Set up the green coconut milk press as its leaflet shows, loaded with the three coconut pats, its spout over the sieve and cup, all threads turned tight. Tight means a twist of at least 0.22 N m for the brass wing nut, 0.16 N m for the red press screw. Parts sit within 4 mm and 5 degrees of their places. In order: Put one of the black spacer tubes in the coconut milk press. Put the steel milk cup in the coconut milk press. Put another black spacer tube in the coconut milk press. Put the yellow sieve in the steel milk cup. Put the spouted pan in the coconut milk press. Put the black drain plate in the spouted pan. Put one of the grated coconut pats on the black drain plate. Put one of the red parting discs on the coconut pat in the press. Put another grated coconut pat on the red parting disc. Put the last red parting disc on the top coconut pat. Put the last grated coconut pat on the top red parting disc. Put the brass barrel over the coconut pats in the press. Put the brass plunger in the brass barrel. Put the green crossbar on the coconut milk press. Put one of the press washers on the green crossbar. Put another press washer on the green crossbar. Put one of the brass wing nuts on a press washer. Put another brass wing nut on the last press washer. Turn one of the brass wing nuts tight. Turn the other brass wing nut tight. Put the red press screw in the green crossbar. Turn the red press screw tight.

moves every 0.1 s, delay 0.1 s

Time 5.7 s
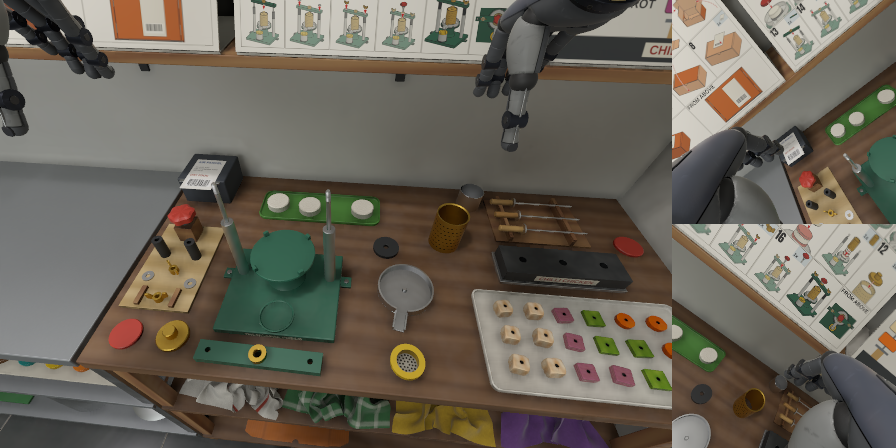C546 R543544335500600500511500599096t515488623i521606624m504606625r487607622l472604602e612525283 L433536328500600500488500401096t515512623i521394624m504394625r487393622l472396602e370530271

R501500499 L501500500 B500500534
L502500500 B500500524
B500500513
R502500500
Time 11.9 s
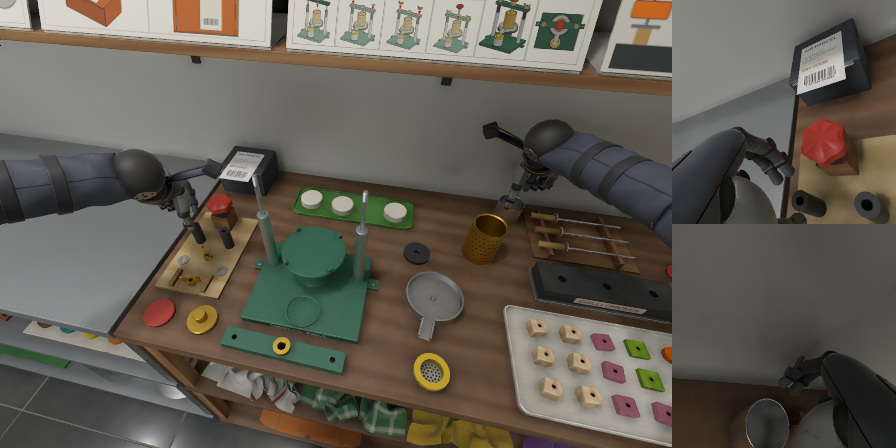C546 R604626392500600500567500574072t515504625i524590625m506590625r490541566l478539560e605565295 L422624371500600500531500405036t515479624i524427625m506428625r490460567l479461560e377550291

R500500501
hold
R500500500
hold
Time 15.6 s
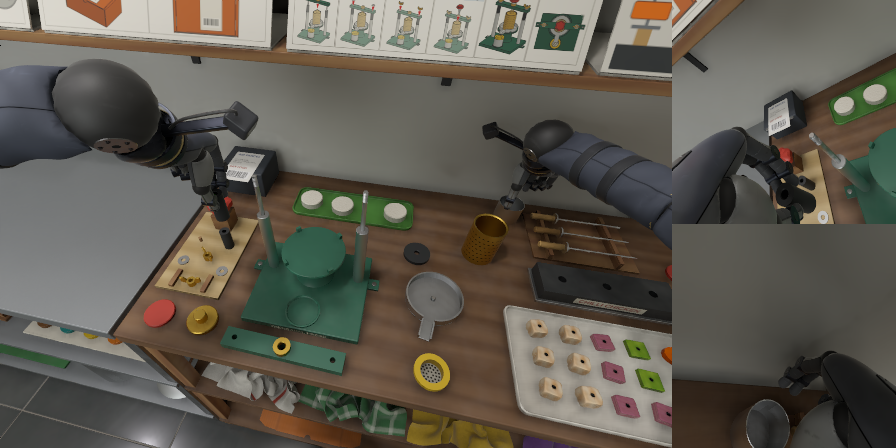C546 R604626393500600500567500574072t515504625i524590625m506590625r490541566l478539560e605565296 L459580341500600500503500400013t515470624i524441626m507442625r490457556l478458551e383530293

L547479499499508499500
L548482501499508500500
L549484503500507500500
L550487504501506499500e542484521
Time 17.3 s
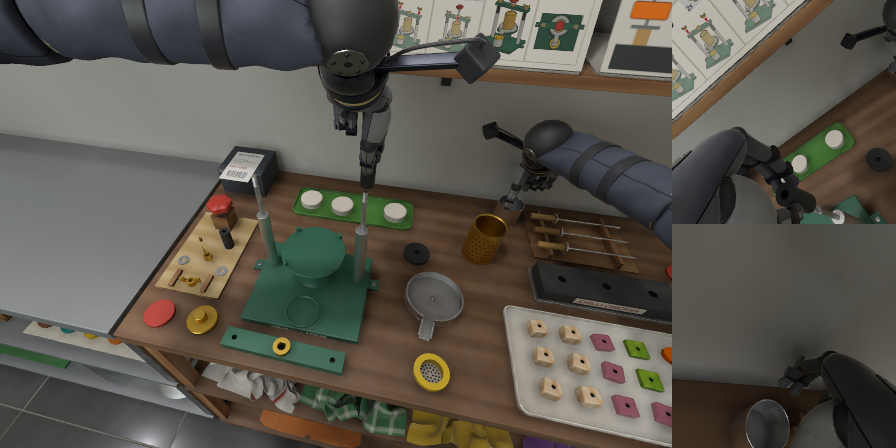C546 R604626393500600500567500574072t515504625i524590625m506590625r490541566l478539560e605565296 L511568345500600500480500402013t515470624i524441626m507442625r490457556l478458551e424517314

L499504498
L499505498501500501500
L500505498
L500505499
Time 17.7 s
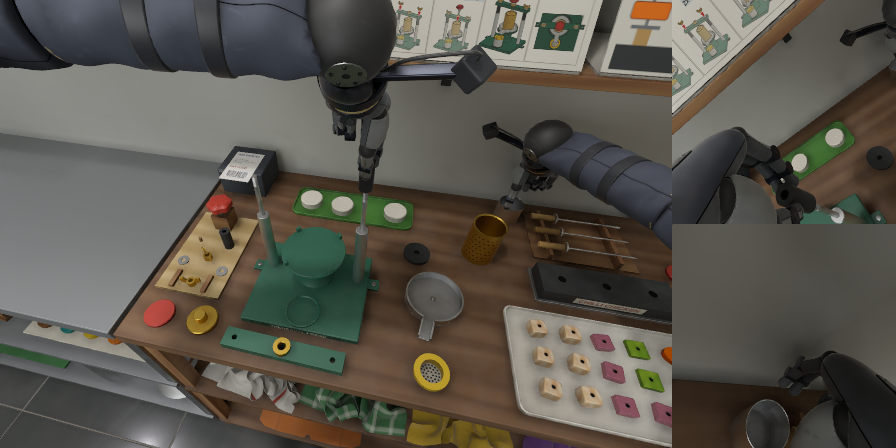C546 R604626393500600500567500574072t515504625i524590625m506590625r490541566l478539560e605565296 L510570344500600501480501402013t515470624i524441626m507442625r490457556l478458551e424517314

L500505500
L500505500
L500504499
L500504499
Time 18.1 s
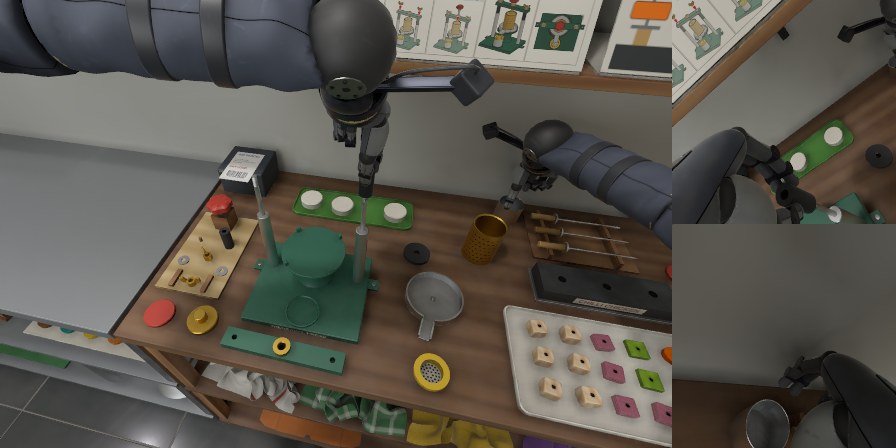C546 R604626393500600500567500574072t515504625i524590625m506590625r490541566l478539560e605565296 L510572344500600501480501402013t515470624i524441626m507442625r490457556l478458551e424518314

L500503500
hold
hold
L500501500
L500509499
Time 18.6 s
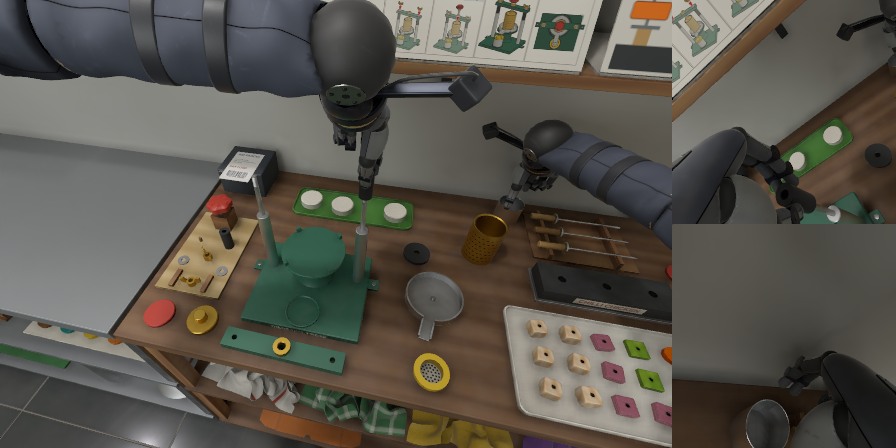C546 R604626393500600500567500574072t515504625i524590625m506590625r490541566l478539560e605565296 L510573344500600501480501402013t515470624i524441626m507442625r490457556l478458551e424519315

L500518499
L500523500
L500525500e501510505
L500525500e502508504
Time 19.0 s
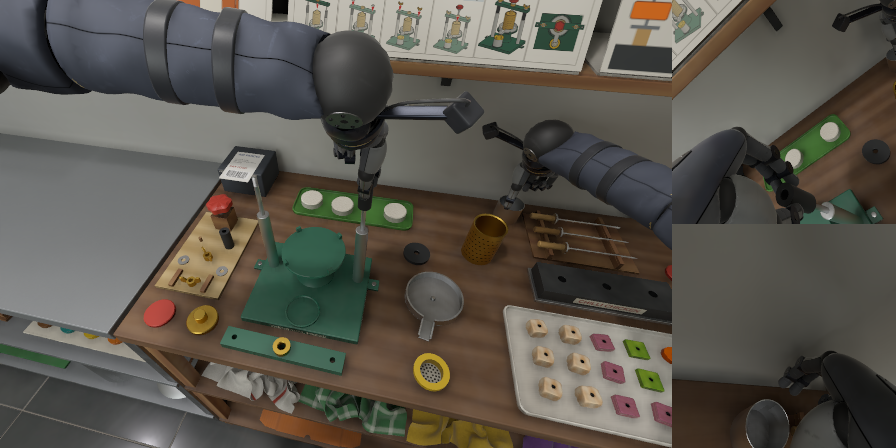C546 R604626393500600500567500574072t515504625i524590625m506590625r490541566l478539560e605565296 L510581344500600501480501402013t515470624i524441626m507442625r490457556l478458551e425523317

L500524499
L500521499
L500516500t500488497i499507498m499505498
L500508500t500496499i500502499m500502499
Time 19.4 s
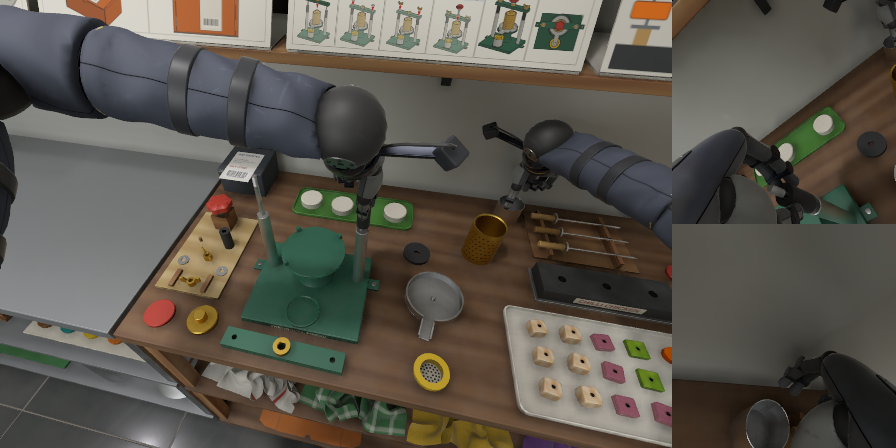C546 R604626393500600500567500574072t515504625i524590625m506590625r490541566l478539560e605565296 L510591344500600501480501402013t515470624i524441626m506442625r490457556l478458551e426526318

Lt500501500i500499500m500499500
Lt500502500i500498500m501498500
Lt500503500i499497500m500497500
Lt500504500i499496500m500496500
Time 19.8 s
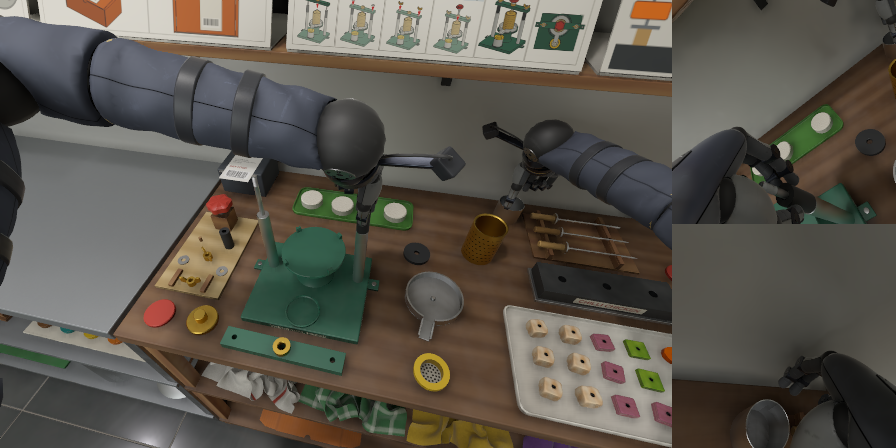C546 R604626393500600500567500574072t515504625i524590625m506590625r490541566l478539560e605565296 L510592344500600501480501402017t515472624i524439626m507440626r490457556l478458551e426527319

Lt500508500i500490500m500489500r500502504l500501502
Lt500504500i500492500m500491500l501502505
Lr500502507l500501504
Lt500499500r500500504
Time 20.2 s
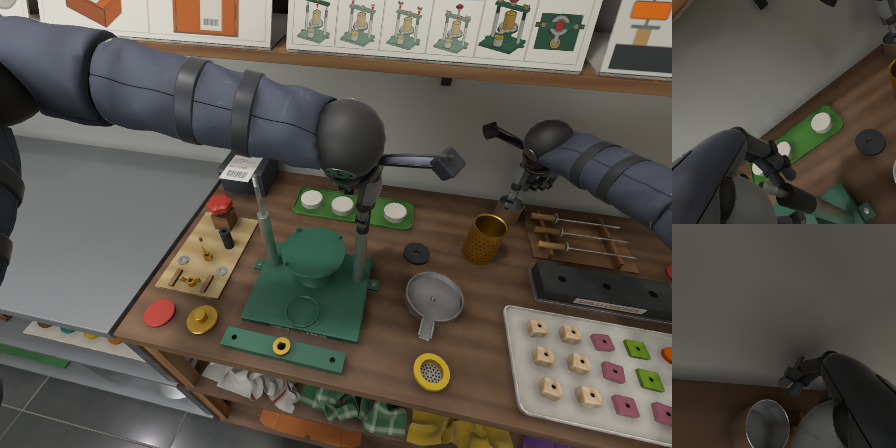C546 R604626393500600500567500574072t515504625i524590625m506590625r490541566l478539560e605565296 L510592344500600501480501402033t515478624i524430626m507430626r490459559l478460554e426527319

Lr500500504l500500502
Lr500500502
Lr500500502
Lr500500502l501500502
hold
Lr500501501
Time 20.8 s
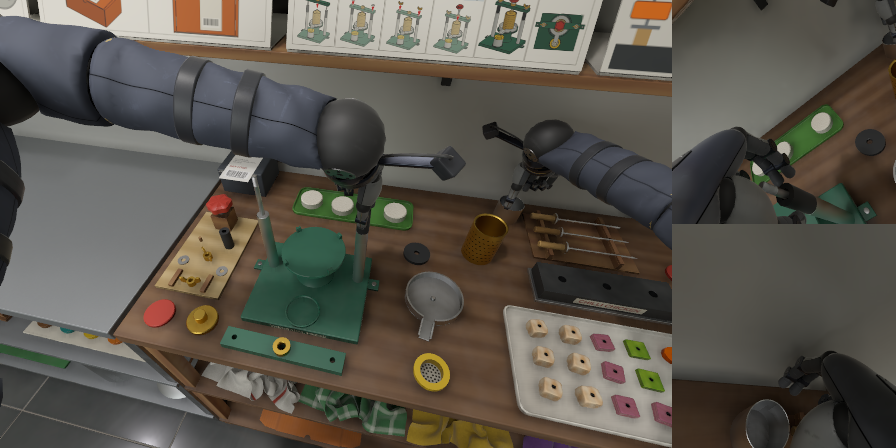C546 R604626393500600500567500574072t515504625i524590625m506590625r490541566l478539560e605565296 L510592344500600501480501402033t515477624i524429626m507429626r490460566l479460559e426527319

Ll500501501
R500501500 L500499500
R500508499 L500490500
R501516498t500503500i500495500m500496500 L499481500
R501518498t500504500i500494500m500495500 L499476500
R501515498t500504500i500494500m500495500 L500474500500501500500
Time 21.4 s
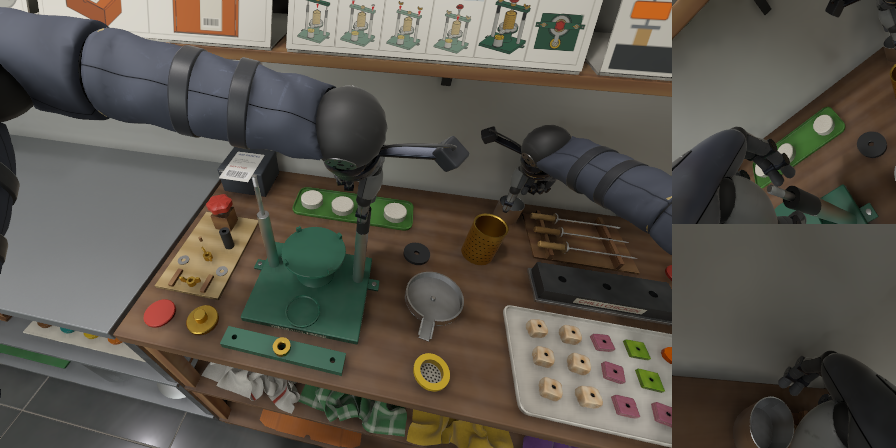C546 R604631392500600500567500574068t515505625i523587625m506588625r490541566l478539560e604567296 L510587344500600501480501402033t515477624i524429626m507429626r490460566l478461559e425524317

R500508499t500504500i500495500m500495500 L497473503500504500500e492488493
Rt500504500i500495500m500495500 L492475507500507500500e485491492
R499500500t500504500i500495500m500495500 L482481516500512500500e473501492
Rt500504500i500495500m500495500 L472488526500516500500e464511491
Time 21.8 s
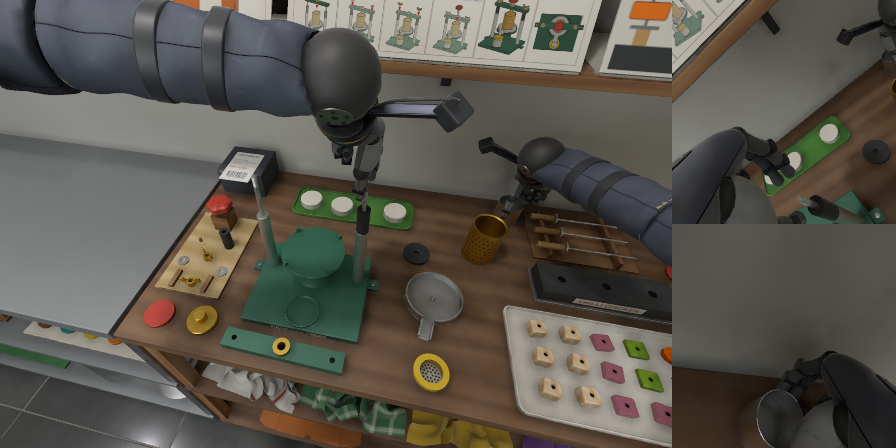C546 R604634392500600500567500574057t515510625i523581625m506582625r490541566l478539560e604569296 L508576346499600501472501404033t515477624i524429626m507429626r490460566l478461559e418521314

Rt500504500i500495500m500495500 L467497530499518500500e462518491
Rt500499500i500501500m500495500 L466506528499518500500e464522491
Ri500501500m500495500 L467514525500518500500e467523491
Rt500504500i500498500m500499500 L467519522500518500500t500501500m500499500
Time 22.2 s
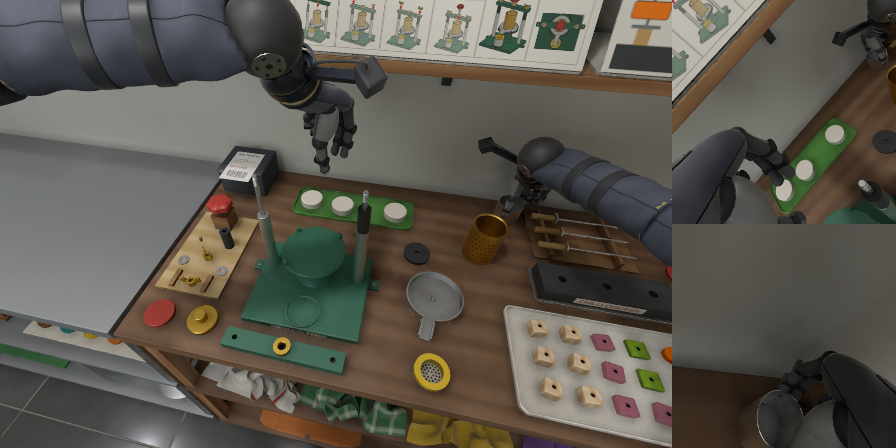C546 R604634392500600500567500574053t515510625i524579625m506577626r490541566l478539560e604568295 L494576358500600500448500415033t515477624i524429626m507429626r490460566l478461559e403530310

Rt500512499i500494500m500498499r500500498l501500498 L467523520500518500500
Rt501518498i499492499m500495498r500500497 L467526518500518500500
Rt501516498l501500497 L467529515500518500500
Rt501516498i499491499m500491498r500500497 L468530513501518500500i500499500
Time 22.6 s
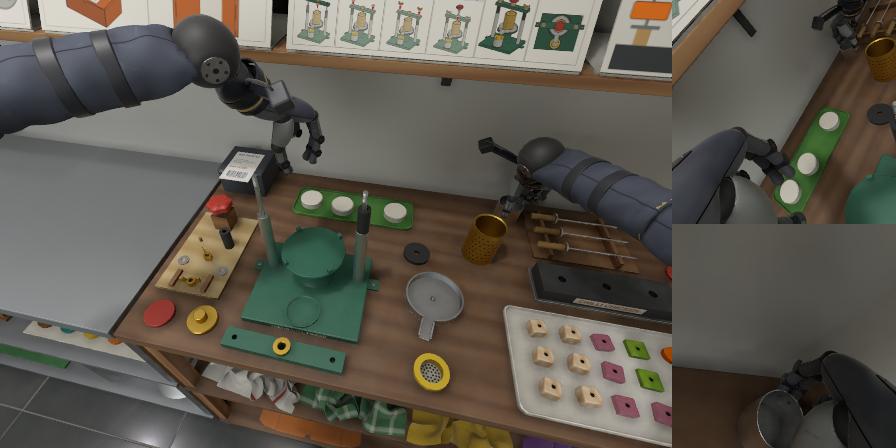C546 R604634392500600500567500574050t515513624i524577625m506577625r490541564l479539558e604568295 L480586367500600500427500432034t515478624i524429626m507429626r490460566l478461559e393541307

Rr500500497l501500497 L467531510501518500500
L466532507500519500500
Rm500492498r500500497l500500498 L464533504500519500500e490520493
Rl500500498 L463534501500518501500m500499500e490519492
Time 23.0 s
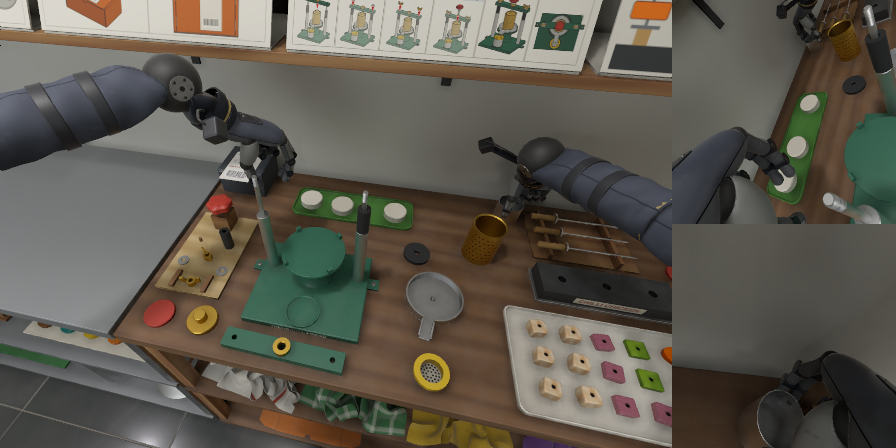C546 R604634392500600500567500574049t515512624i524577626m506577625r491540561l480539555e604568296 L465600371501600500411501454034t515478624i524428626m507429626r490460566l478461559e388552303

L463534498500518501500e491518491
Rr499501498l500501498 L463533495500518500500e493517493
L465530494500518500500
L467529492500518501500
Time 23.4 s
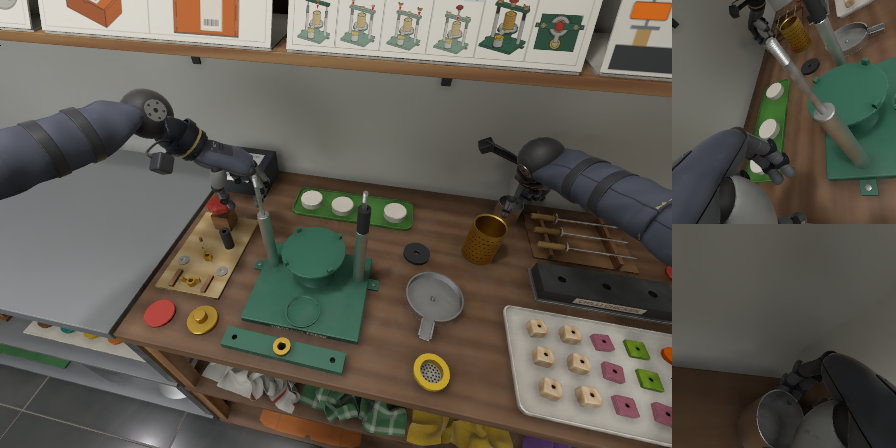C546 R604634392500600500567500574049t515512624i524577626m506577625r490541558l479540553e604569296 L449615370501600500402501479035t515478624i524428626m507428626r490460566l478461559e384559300

Rr500501498l500501499 L475523493500518500500
L484516495500516500500
L493508497500509501500
L498502499500503501500
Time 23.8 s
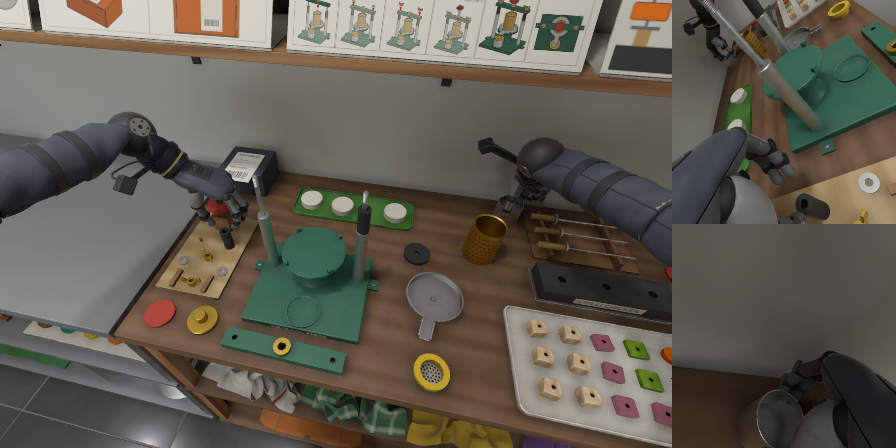C546 R604634392500600500567500574049t515512624i524577626m506577625r490542556l478541551e604569295 L440624367501600500400501503035t515478624i524428626m507428626r490460566l478461559e385563300

hold
L500499500500500500500
R500498500
R500487498500498500500
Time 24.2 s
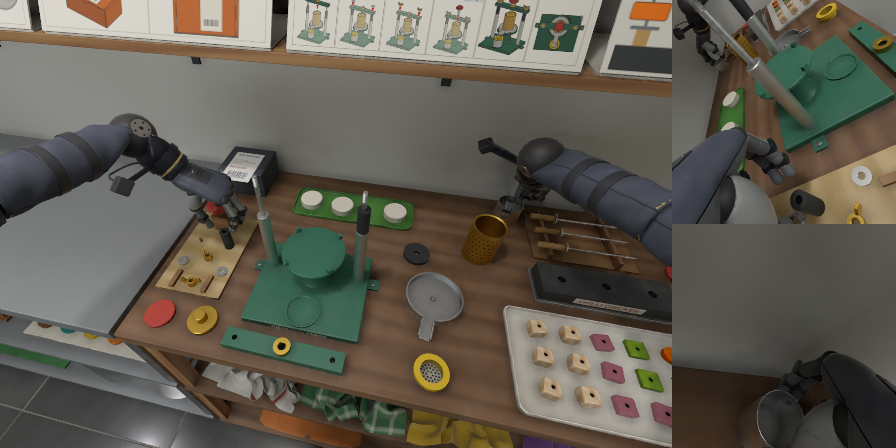C546 R604634392500600500567500574049t515512624i524577626m506577625r490542556l478541551e604568296 L439624367500600500400500504035t515478624i524428626m507428626r490460566l478461559e385563300

R500475494501495500500 L500500500
R500465483501490500500
R499461472500486500500
R497464462499485500500
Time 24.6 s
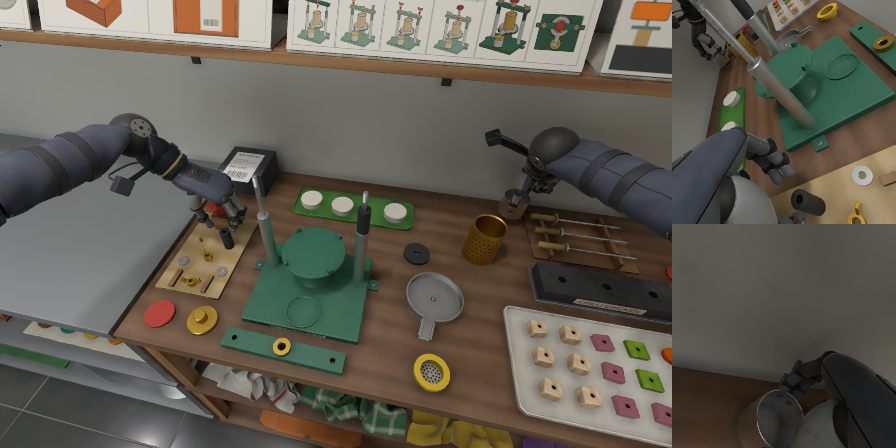C546 R604623387500600501559499581049t515512624i524577626m506577625r490542556l478541551e615562287 L439624367500600500400500504035t515478624i524428626m507428626r490460566l478461559e385563300

R493469457499484500500
R489474454500483500500
R485478453500483501500
R481481453499483501500
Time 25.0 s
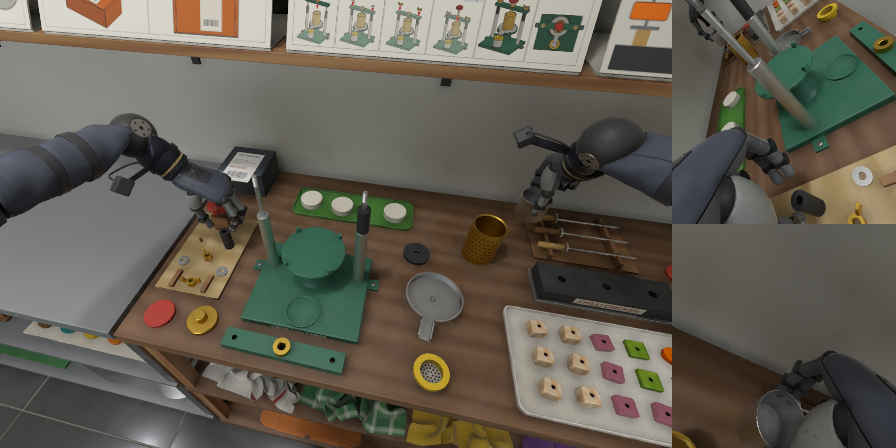C546 R601610368501600501538499593049t515512624i524577626m506577625r490542556l478541551e628557270 L439624367500600500400500504035t515478624i524428626m507428626r490460566l478461559e385563300

R477484454499482500500
R472487456499482500500
R468490459499481501500
R465493461499481501500
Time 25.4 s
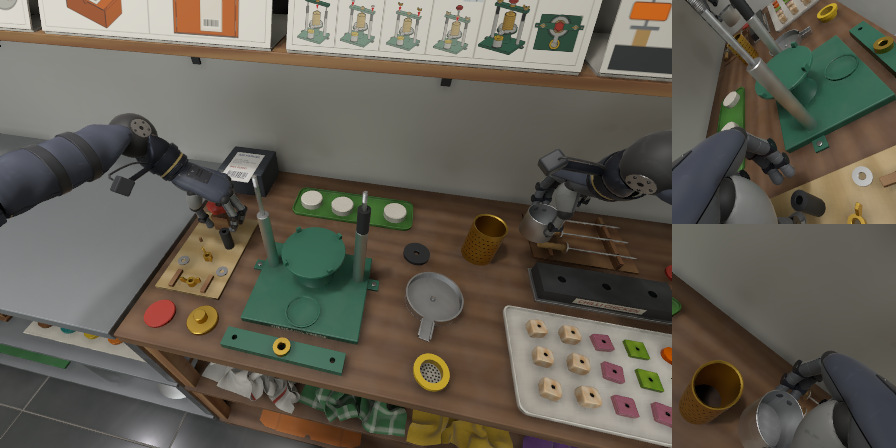C546 R590604349501600501512499599049t515512624i524577626m506577625r490542556l478541551e634555257 L439624367500600500400500504035t515478624i524428626m507428626r490460566l478461559e385563301

R462495464499481500500
R459496467499481500500
R457498470499481500500e500496499 Le500501500
R456500472499481501500
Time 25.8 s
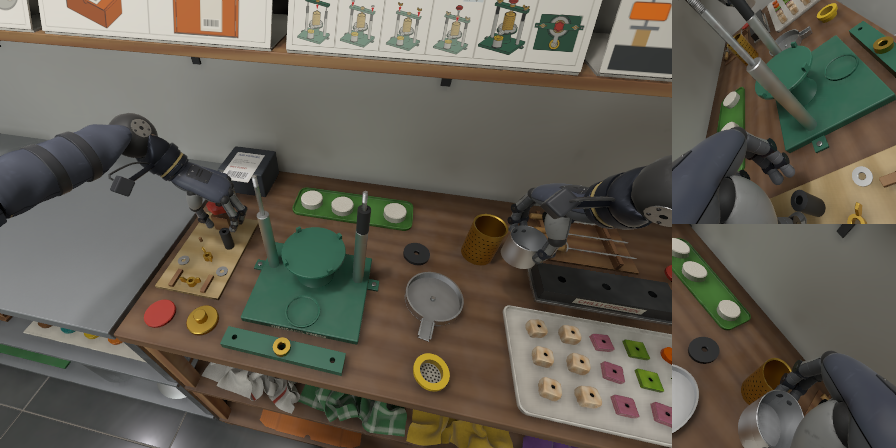C546 R573601334501600500484500599049t515512624i524577626m506577625r490542556l478541551e635554253 L439624367500600500400500504035t515478624i524428626m507428626r490460566l478461559e385563301

R455501474500481501500
R453503476500481500500
R452504478500482500500
R450505481499482501500
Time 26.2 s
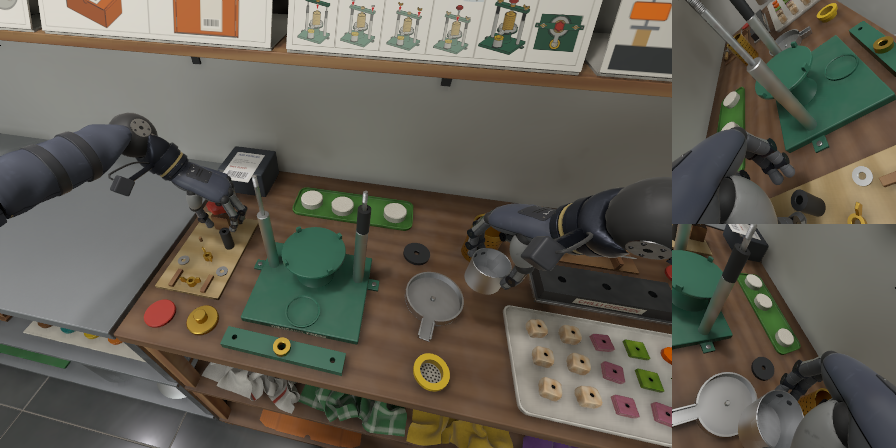C546 R553602323501600501457500590049t515512624i524577626m506577625r490542556l478541551e632555260 L439624367500600500400500504035t515478624i524428626m507428626r490460566l478461559e385563301

R450506483499482501500e485501534
R450508485500482500500e480502538
R449509487500483500500e476504541
R448510491500483500500e470507543
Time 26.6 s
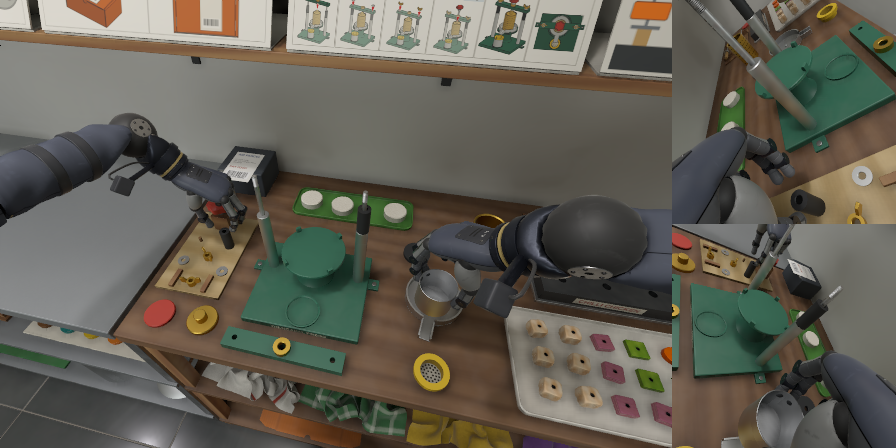C546 R531605316501600500434500575049t515512624i524577626m506577625r490542556l478541551e624556277 L439624367500600500400500504035t515478624i524428626m507428626r490460566l478461559e385563300

R449512495500484500500e465508542
R449514500500485501500e462510539
R450517504500486501500e461511535
R452519509500487500500
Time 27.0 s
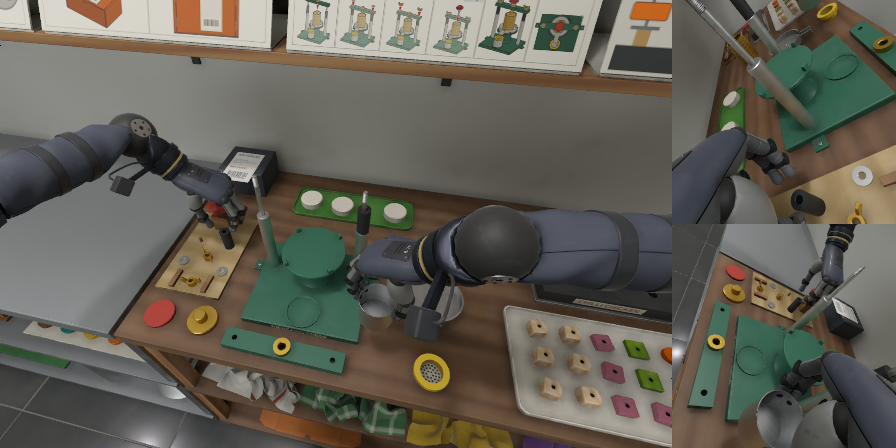C546 R509611314500600500418500557049t515512624i524577626m506577625r490542556l478541551e607560294 L439624367500600500400500504035t515478624i524428626m507428626r490460566l478461559e385563300

R454520514500488500500
R458523519500490501500
R463523522501492501500
R474521519501494501500
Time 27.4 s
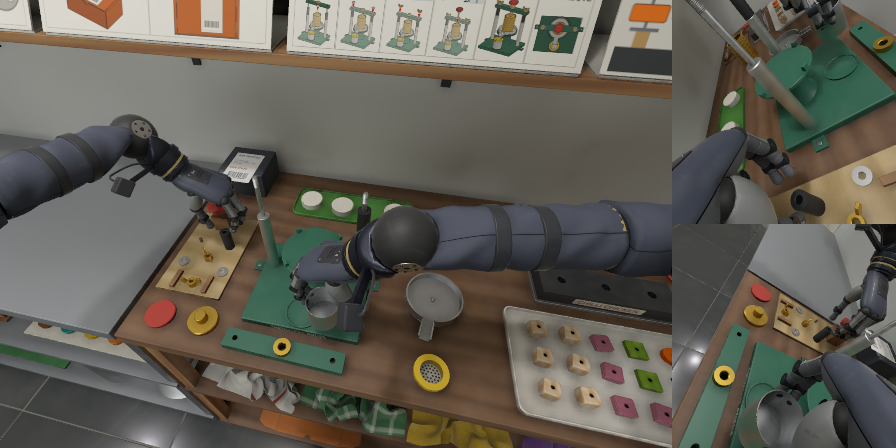C546 R490621321501600500410501543049t515512624i524577626m506577625r490542556l478541551e589566305 L439625367500600500400500504035t515478624i524428626m507428626r490460566l478461559e385564300

R484517514501496500500
R493510508500498500500
hold
hold
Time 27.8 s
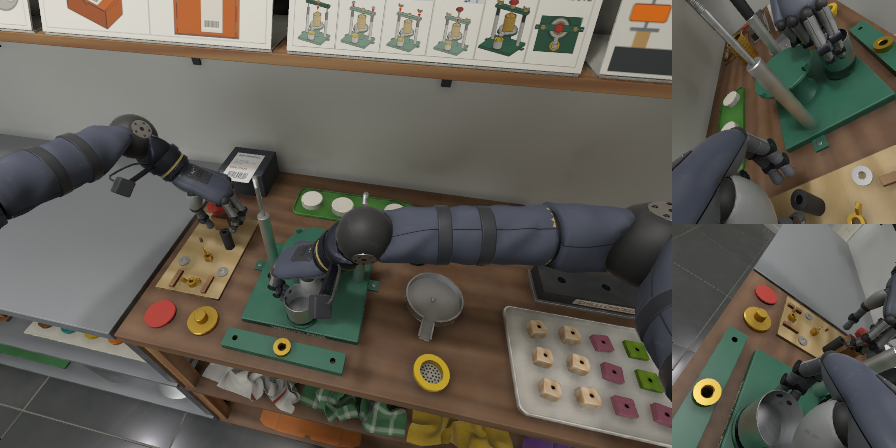C546 R483627326501600500407501537049t515512624i524577626m506577625r490542556l478541551e584569306 L439624367500600500400500504035t515478624i524428626m507428626r490460566l478461559e385564300

hold
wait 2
R501499500
hold
hold
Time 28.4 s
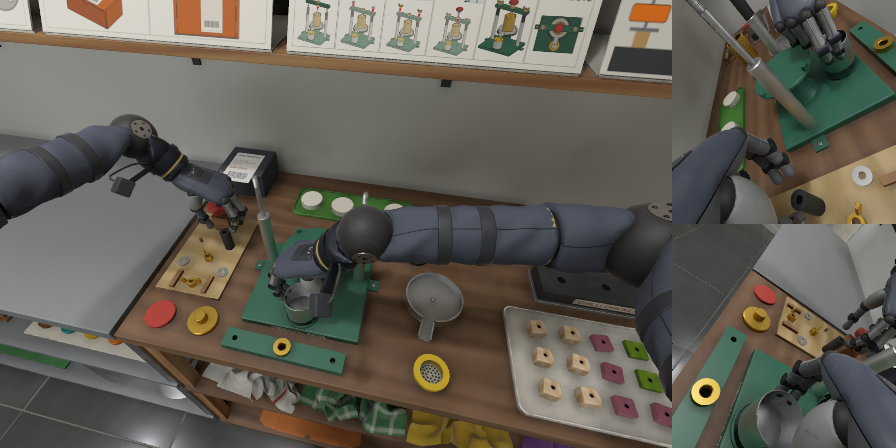C546 R483627326500600500407500538049t515512624i524577626m506577625r490542556l478541551e585569306 L439624367500600500400500504035t515478624i524428626m507428626r490460566l478461559e385564300

hold
R500503501
R500507502
R500508501
R500506500t501512499i499493499m500494499r500501500l500501500
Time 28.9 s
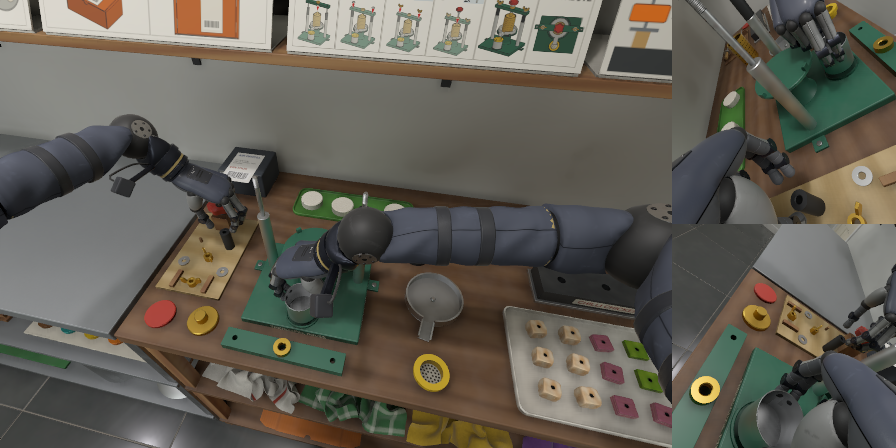C546 R483629326500600500407500538049t515512624i524577626m506577625r490542556l478541551e584570306 L439624367500600500400500504035t515478624i524428626m507428626r490460566l478461559e385564300

R500503500t500504500i500498500m500498500l500501500
Rt500499500i500501500m500501500r500499500l500499500
Rt500498500i500502500m500502500r500499500l500499500
Rt500497500i500503500m500503500
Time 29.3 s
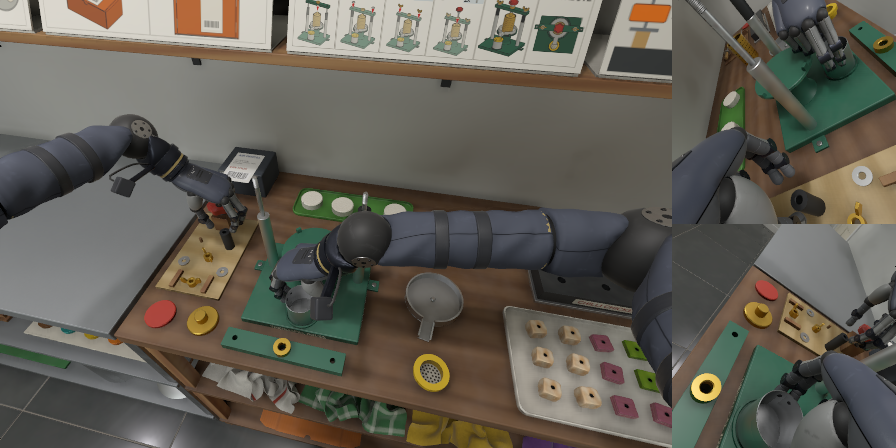C546 R483630326500600500407500538052t515511624i524578626m506578626r490542556l478541551e584570306 L439624367500600500400500504035t515478624i524428626m507428626r490460566l478461559e385564301

Rt500496500i500504500m500504500
Rt500493500i500510500m500510500r500499504l500500503
Rt500496500r500499505l501499503
Rr500499509l501499506
